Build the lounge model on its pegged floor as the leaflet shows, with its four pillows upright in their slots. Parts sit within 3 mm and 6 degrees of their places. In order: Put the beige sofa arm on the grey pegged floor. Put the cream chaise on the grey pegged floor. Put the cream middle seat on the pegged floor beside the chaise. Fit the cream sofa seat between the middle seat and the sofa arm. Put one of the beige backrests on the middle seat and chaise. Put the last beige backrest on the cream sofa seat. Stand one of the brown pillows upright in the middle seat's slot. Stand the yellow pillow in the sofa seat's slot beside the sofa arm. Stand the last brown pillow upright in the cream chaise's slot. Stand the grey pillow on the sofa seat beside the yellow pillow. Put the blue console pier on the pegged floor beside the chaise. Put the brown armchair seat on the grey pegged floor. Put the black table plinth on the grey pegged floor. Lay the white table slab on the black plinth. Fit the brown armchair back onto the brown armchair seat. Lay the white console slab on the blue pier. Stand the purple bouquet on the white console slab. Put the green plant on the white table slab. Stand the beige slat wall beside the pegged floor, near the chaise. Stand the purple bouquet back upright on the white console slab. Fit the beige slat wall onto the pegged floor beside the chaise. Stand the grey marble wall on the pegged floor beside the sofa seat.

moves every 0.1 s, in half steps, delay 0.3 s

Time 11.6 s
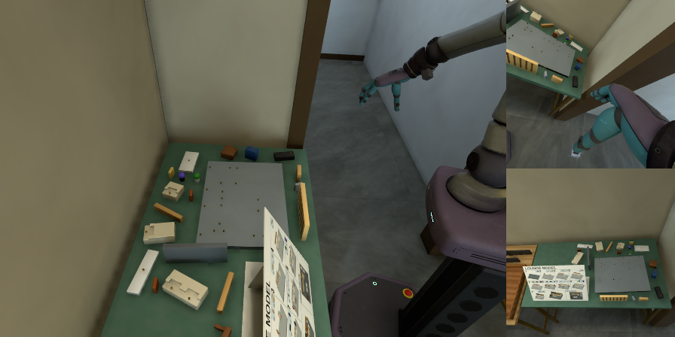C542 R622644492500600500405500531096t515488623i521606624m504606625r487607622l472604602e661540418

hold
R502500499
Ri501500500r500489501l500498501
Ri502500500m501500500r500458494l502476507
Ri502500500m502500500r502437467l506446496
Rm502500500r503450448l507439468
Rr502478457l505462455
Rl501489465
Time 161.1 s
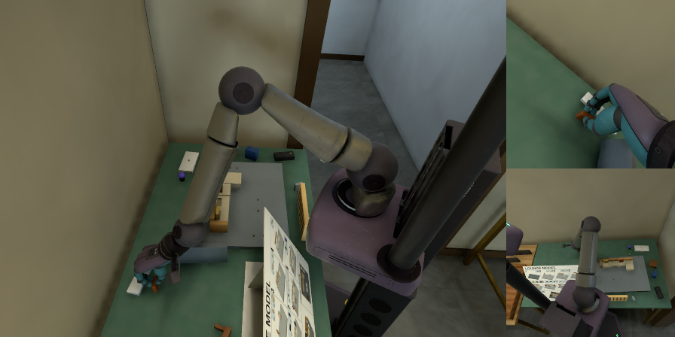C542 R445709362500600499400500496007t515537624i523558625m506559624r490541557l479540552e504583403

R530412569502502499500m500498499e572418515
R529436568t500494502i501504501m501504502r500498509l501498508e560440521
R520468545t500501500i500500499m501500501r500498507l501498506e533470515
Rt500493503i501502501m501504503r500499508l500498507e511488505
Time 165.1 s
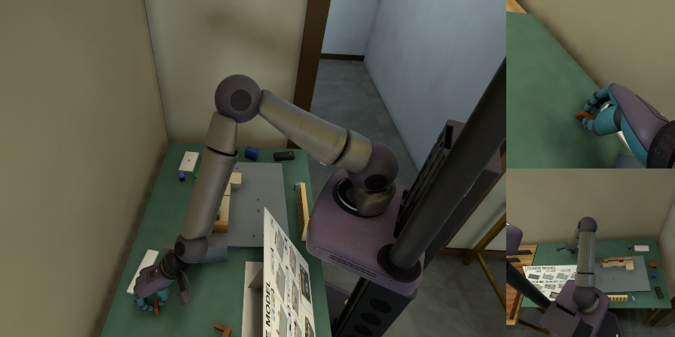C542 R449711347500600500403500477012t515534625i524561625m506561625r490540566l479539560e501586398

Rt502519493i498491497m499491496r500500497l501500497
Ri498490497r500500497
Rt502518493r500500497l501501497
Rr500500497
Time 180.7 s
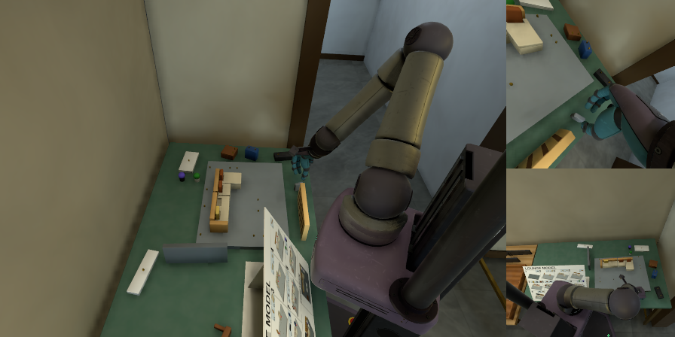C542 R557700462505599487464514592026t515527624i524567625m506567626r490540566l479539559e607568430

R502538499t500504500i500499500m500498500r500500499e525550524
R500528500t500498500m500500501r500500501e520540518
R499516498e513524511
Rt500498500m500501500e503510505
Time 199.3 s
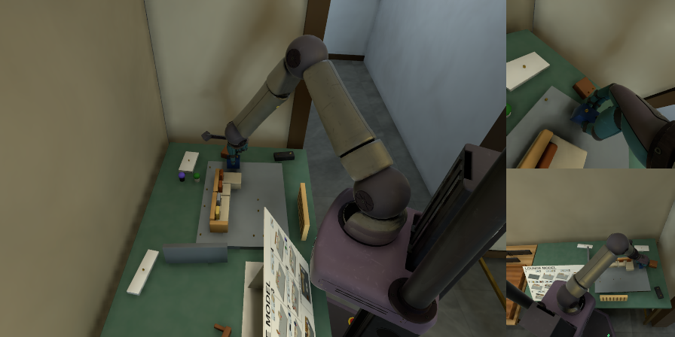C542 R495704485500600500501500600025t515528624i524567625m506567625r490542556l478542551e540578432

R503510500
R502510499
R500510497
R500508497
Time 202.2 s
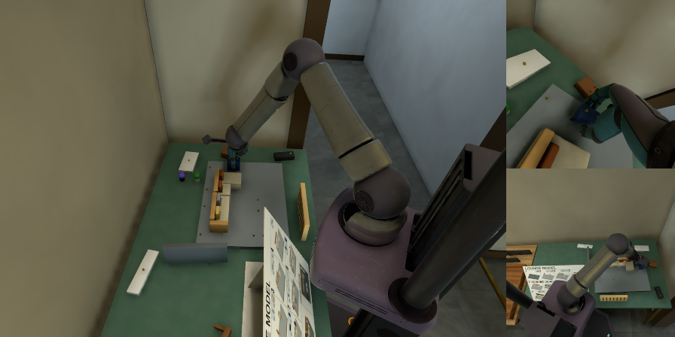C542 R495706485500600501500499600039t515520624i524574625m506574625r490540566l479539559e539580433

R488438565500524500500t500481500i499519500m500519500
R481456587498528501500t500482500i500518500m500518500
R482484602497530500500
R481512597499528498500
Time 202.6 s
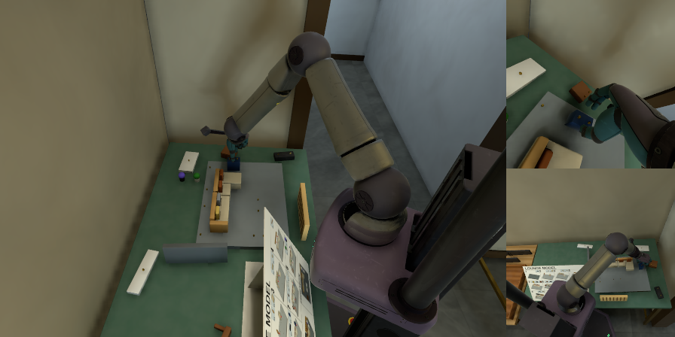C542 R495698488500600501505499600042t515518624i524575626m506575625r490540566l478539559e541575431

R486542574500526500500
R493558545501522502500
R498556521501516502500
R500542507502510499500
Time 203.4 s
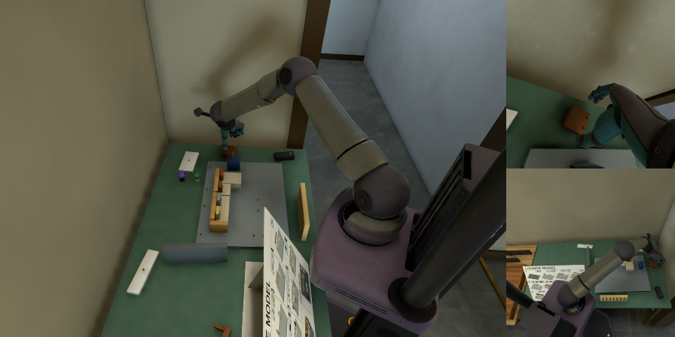C542 R490703510500600500533500594078t515500624i524593626m506593625r490540566l478539559e538595440

R502498499
R502502499
R503518500
R504534499t500502500i500499500
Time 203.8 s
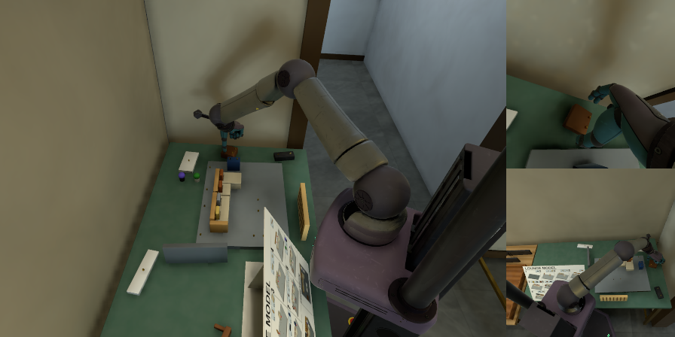C542 R490704510500600500533500594078t515500624i524593626m506593625r490540566l478539559e537596440

R503544498t500508501i500497500m500496500r500500499
R502544499t500504500i500496500r500499500
R502536499t500509500i499496500m500495500r500500499l500500499
R502526499t500498500i499500500m500499500r500500501l501500500
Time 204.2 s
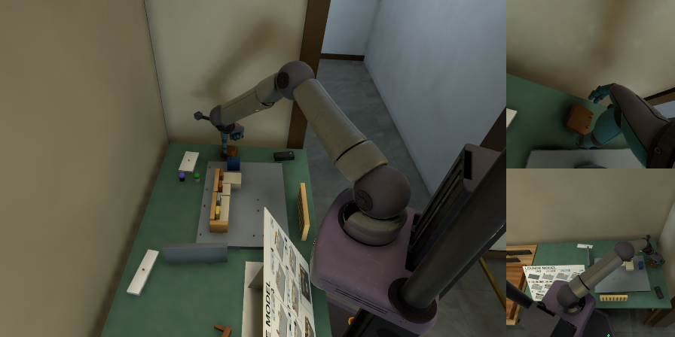C542 R490707510500600500533500594077t515501624i524593626m506593625r490540566l478539559e537598441

R500512497500500500500t500498500i500499500
R500504497i501500500l500500501
hold
Rt500506500i500494500m500493500
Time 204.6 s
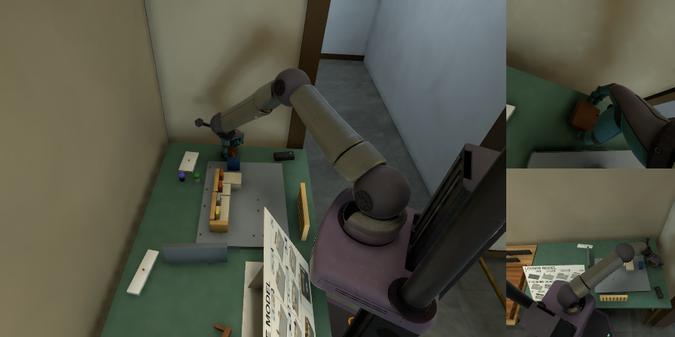C542 R490714511500600500533500594066t515508625i523589626m506588625r490540566l479539559e535603442

R502498499t500511500i500489500m500489500
Rt500501500i499500500m500499500
Rt500507500i500498500m500497500r500500498l501500499
Rt501516498i499494499m500494498r500500497l501500497
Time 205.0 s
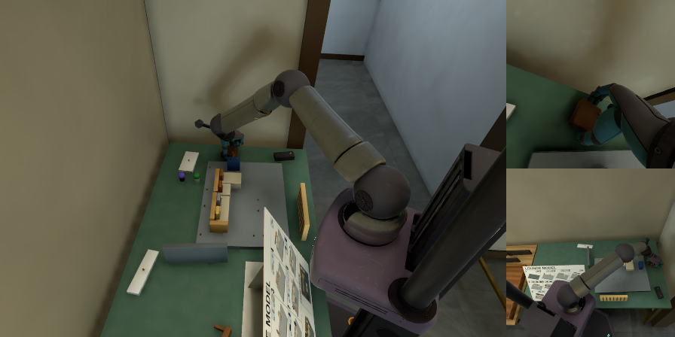C542 R490715510500600500533500594062t515508625i524585626m506585625r490540567l478539560e535604442

Rt502525496i499487499m500488498r500500497
Rr500500497l501500497
Rt501524495i499486498m499486497r500500497
Rm499485497r500500497l500500498
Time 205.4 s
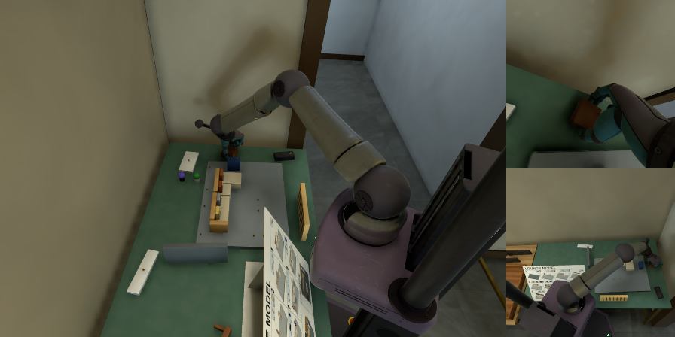C542 R490715510500600500533500594054t515514625i523582625m507582625r490540564l479539558e535604442

Rr500500497l500500498
Rm500487497r500500497l500500498
hold
R502494499i500488499r500501498l500501498
R502476499
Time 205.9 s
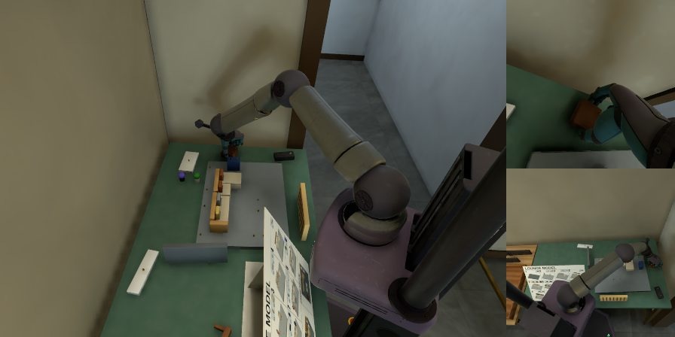C542 R490715510500600500533500594053t515513624i523581625m506581625r490540560l479539555e535604442

R502454496500502500500t501523496i499489499m500488498r500501498
R505428489500510500500
R510410476500520500500t501522496m499489498r499501499l500501499
R521406450500530500500
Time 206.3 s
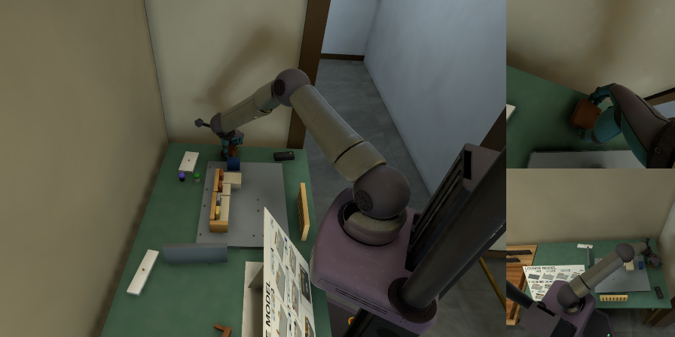C542 R490713511500600500534500594053t515513624i524581625m507581625r490541558l479540552e536603442

R530414425500534500500r499501499l500501499
R539432403498536501500r500502499e506416457
R544450390497538500500
R548470382499538498500
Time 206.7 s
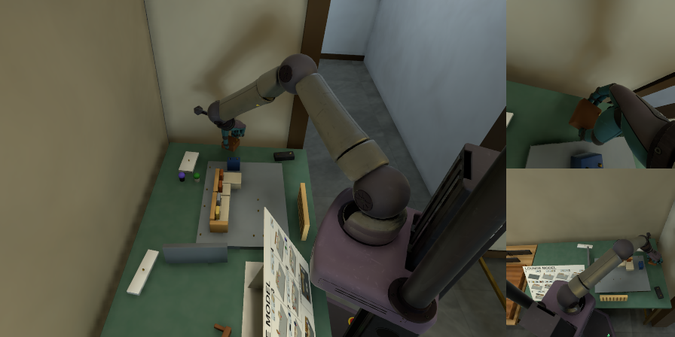C542 R493698505500600500545500589053t515513624i523581625m506581625r490542557l478541551e538592439

R550484378499538498500
R552494377499538498500
R552498377499538498500
R551504375499538498500
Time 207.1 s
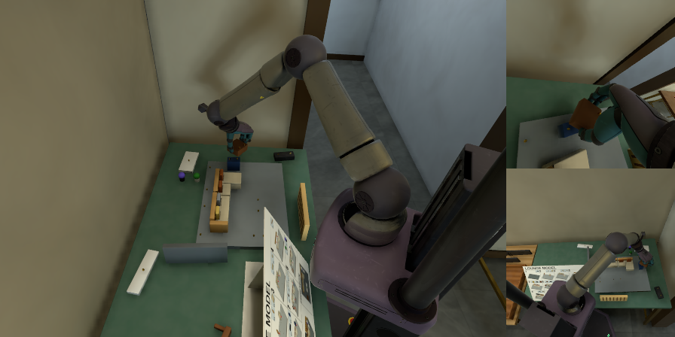C542 R500690486499600500564500577053t515513624i523581625m506581625r490543556l478542551e539578431

R549510376499538498500
R550520378497538500500
R548530382497538500500
R543544385498538501500
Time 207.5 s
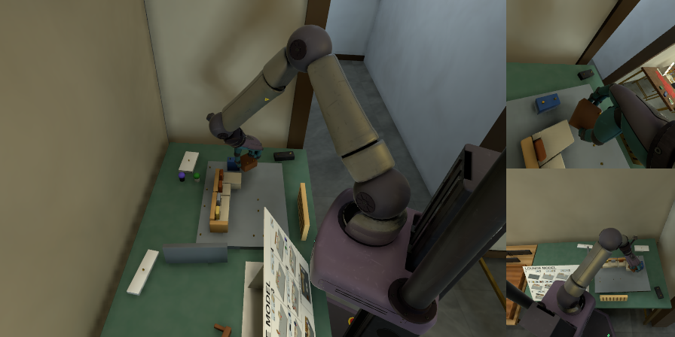C542 R509690464500600501580500560053t515513624i523581625m506581625r490543556l478542551e539570425

R536554386500538500500
R526552383499538498500
R516542378499538498500
R508528374497538500500
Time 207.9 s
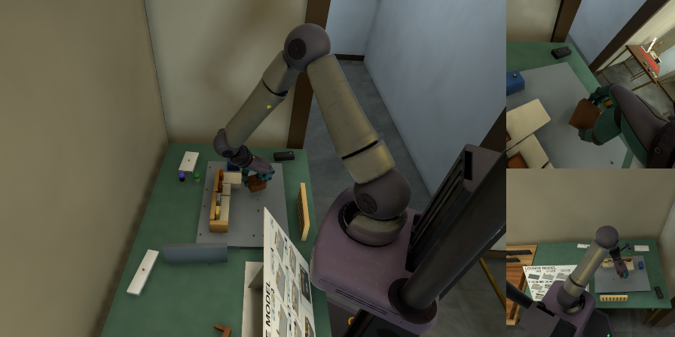C542 R517696444499600500592501540053t515513624i523581625m506581625r490543556l478542551e537568421

R501518374498538501500e464510477
R499512385498534501500
R497510404500528500500
R500514431499520498500
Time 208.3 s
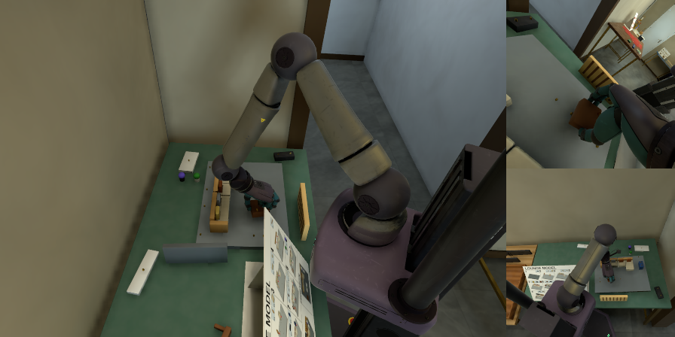C542 R519703422500600500599500517053t515513624i523581625m506581625r490543556l478542551e530572420

R501518457497512500500
R500514480498506501500
hold
R502500499
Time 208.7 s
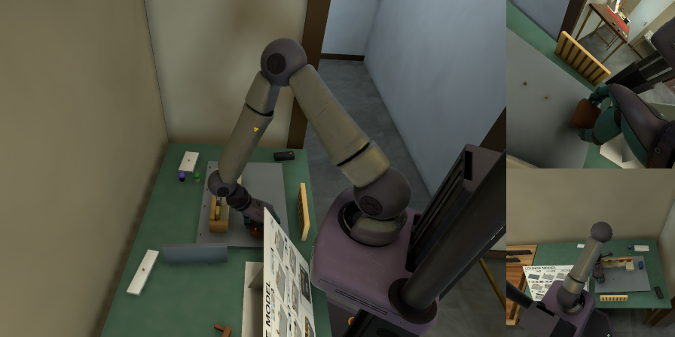C542 R518706406500600501600500501053t515513624i523581625m506581625r490543556l478542551e525574416

hold
hold
hold
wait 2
R502500503
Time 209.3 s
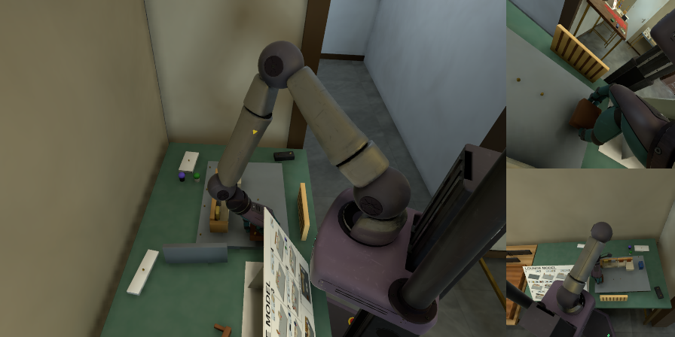C542 R518707405500600500600500499053t515513624i523581625m506581625r490543556l478542551e524576416

hold
hold
R503498500
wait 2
R502500499499500498500
R503504498497498495500t500521496m500488497
R503508498
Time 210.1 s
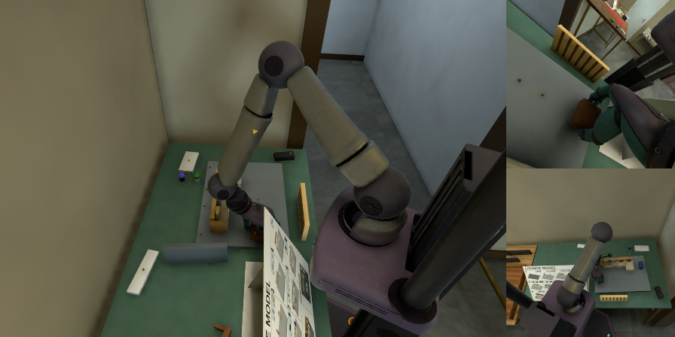C542 R518707405500600500600500499053t515513624i523581625m506581625r490543556l478542551e524576416

R503508498
R503508498
R503510500
R503510500
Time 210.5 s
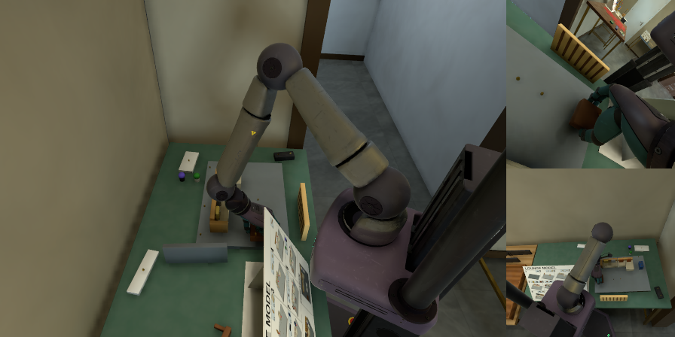C542 R519708405502600499600498500053t514513624i523580625m506581625r490543556l478542551e523577417

R503498500t502523497i500490499
hold
hold
hold
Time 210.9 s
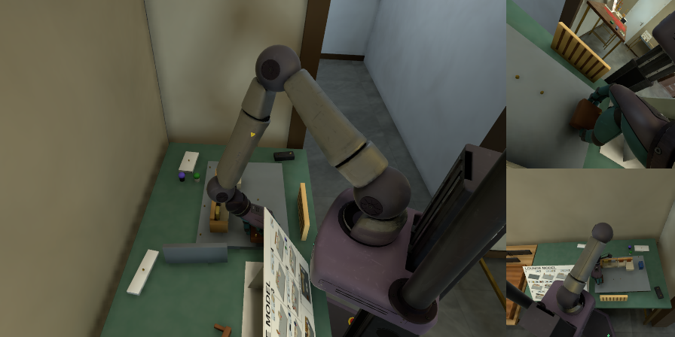C542 R519709404502600499600498500053t513513624i523580625m506581625r490543556l478542551e522578417

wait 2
Rt503524496i499490499
hold
R501496502
R501496502500502500500
R501496502502506499500
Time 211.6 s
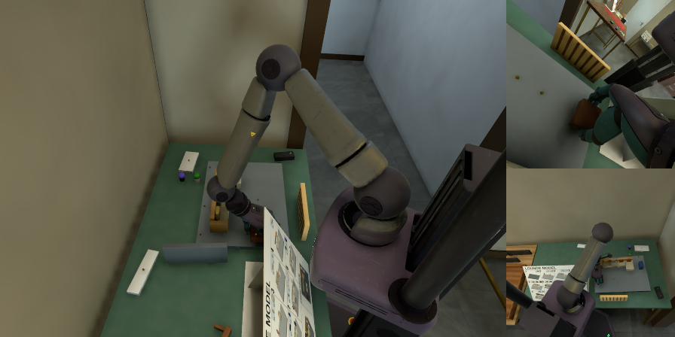C542 R519709404502600499600498500053t514513624i524580625m507581625r490543556l478542551e523578417

R501502502
R503508500500504500500
R503512500
R503512500
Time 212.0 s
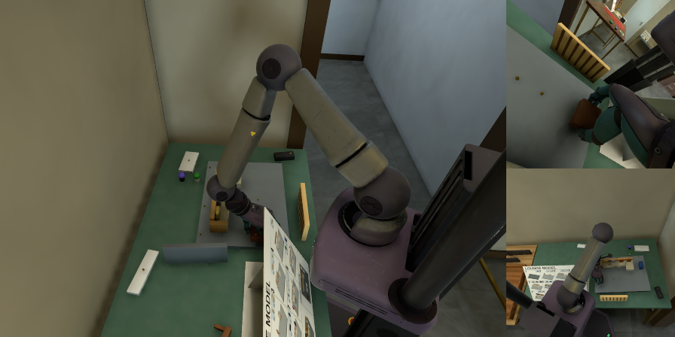C542 R519709405502600499600498499053t515513624i524580625m507581625r490543556l478542551e523578417

R503512500
R503512500
R503498500
hold
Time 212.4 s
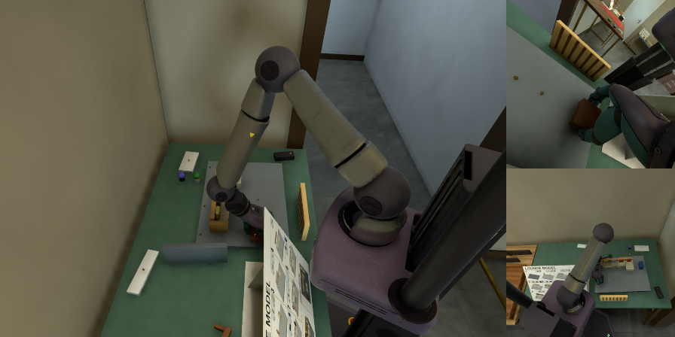C542 R519710405502600499600498497053t515513624i524580625m507580625r490543556l478542551e522579418

hold
Rt503525496i499489499
hold
hold
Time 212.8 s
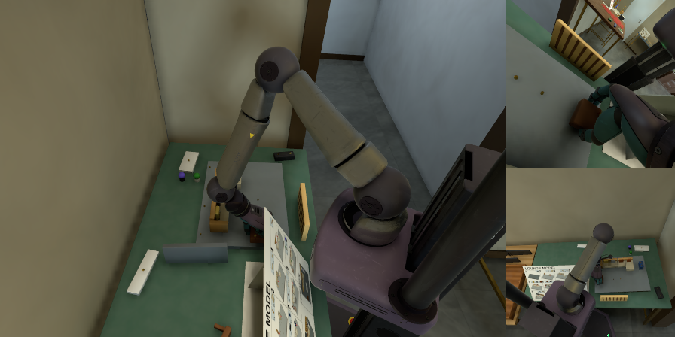C542 R519711405502600499600498497053t515513624i524580625m507580625r490543556l478542551e522579418

Rt503524496
R503500500t501511499i499495500m500495499
Rt500499500i500501500m500501500
Rt500498500i500502500m500502500
Rt500496500i500504500m500504500
Rt500494500i500507500m500507500r500498502l500499502
Ri500505500m500505500r500499504l500499503
Rt500497500r500497504l501497504
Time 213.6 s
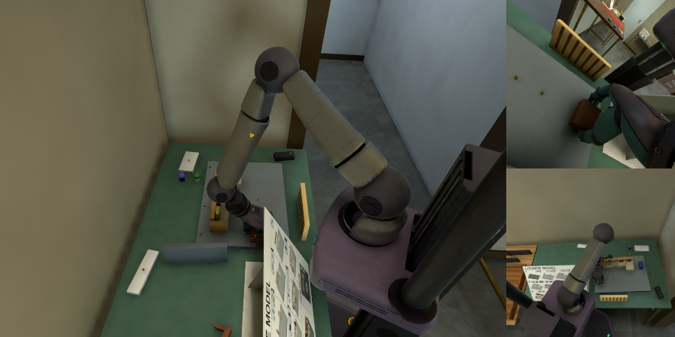C542 R519711405502600499600498497057t515510624i524582625m507582625r490543556l478542551e522579418

Rr500499506l501499505
Rt500501500r500499503
Rt500501500r500500502l500500503
Rr500500502
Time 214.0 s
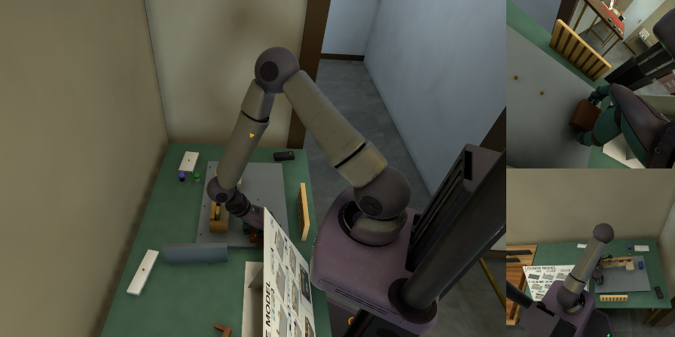C542 R519711405502600499600498497068t515505624i524588626m507588625r490541560l478539554e522580418

Rl500500502
Rr500500502
Rr500500502
R502486499
R503468500
R505452511500494500500
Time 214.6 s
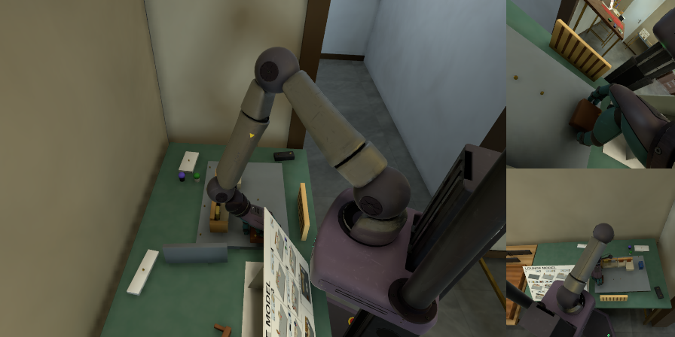C542 R519711405502600499600498497067t515506624i524588626m507588625r490540565l478539559e522580418

R510444527500482500500t500501500i500499500m500499500
R516450550500470500500t500505500i500495500m500495500
R522462572500462500500
R526478587500458500500t500505500i500495500m500495500
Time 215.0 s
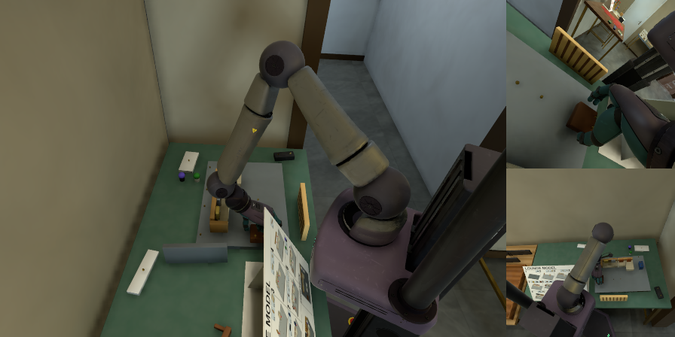C542 R519705406502600499600498499067t515506624i524588626m507588625r490540566l478539559e524576417

R528488593501456502500t500503500i500499500m500498500
R528494593501456502500t501511499i500495499m500495499r500500498l501500498
R529498595501456502500t500504500i500498500m500498500r500500499l501500500
R528500593500456500500t500499500i501500500m500501500r500500501
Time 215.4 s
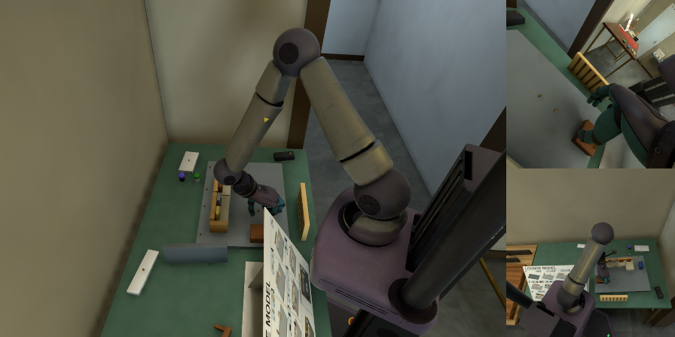C542 R523699419502600499597498522056t515511624i524582626m507582625r490540566l478539559e531569417

R529500595502456499500i500502501m500502501
R528500593503454500500i500501500r500500501
R529500592501454502500t500498500
R529500592501456502500
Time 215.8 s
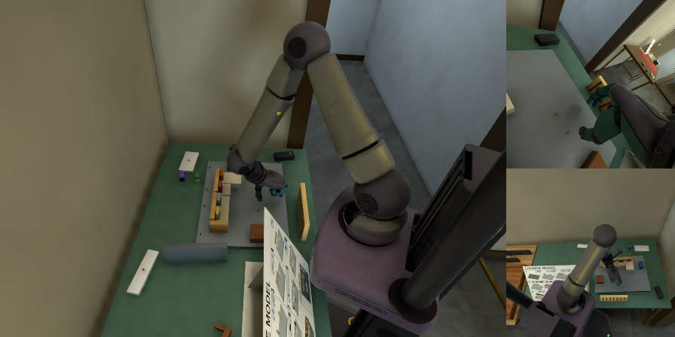C542 R527699436501600499588499548051t515515624i524580625m507581625r490540566l479539559e537566419

R529500595501456502500
R529500595501456502500
R528500593501456502500
R528500593501456502500
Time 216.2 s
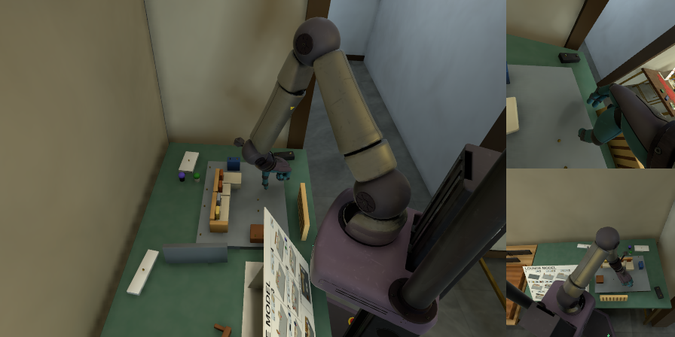C542 R532699452501600500571499570054t515512624i524581625m507581626r490540566l479539559e542565422

R526500595501454502500
R526500595501454502500
R529500595501456502500
R529500595501456502500
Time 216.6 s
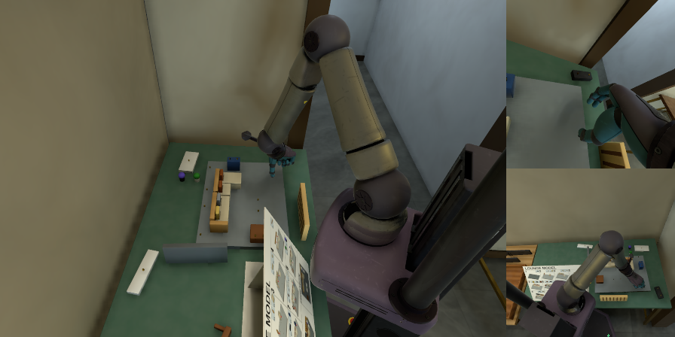C542 R537699469501600500549500587054t515512624i524581625m507581626r490540566l479539559e548565425

R529500595501456502500
R528500593501456502500
R528504593501456502500
R525512586500458500500
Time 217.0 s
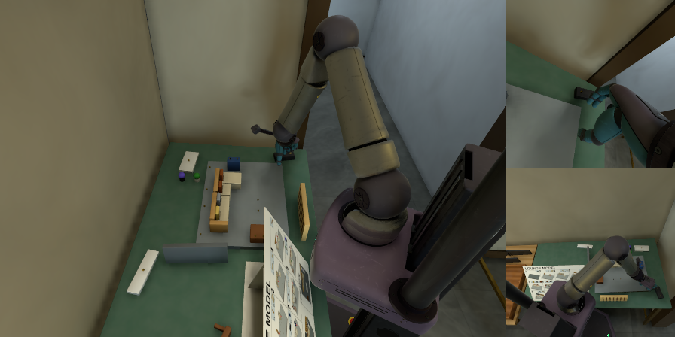C542 R541699486500600500524500597054t515512624i524581625m507581626r490540566l479539559e554566429

R521520574501462502500
R516526550500472503500
R511528529500482503500
R504522512501490502500
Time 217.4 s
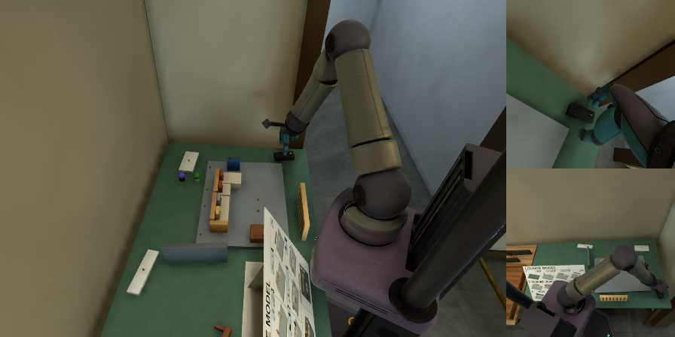C542 R546701503501600500497500600054t515512624i524581625m507581626r490540566l479539559e563570436

hold
hold
hold
hold
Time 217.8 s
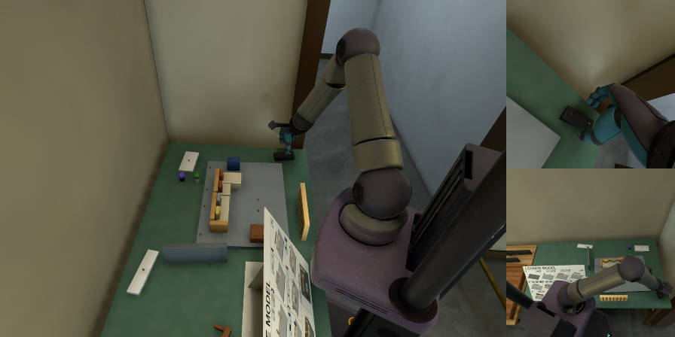C542 R548706508500600499486501599054t515512624i524581625m507581626r490540566l479539559e572576442

hold
hold
R499498496
R498498494
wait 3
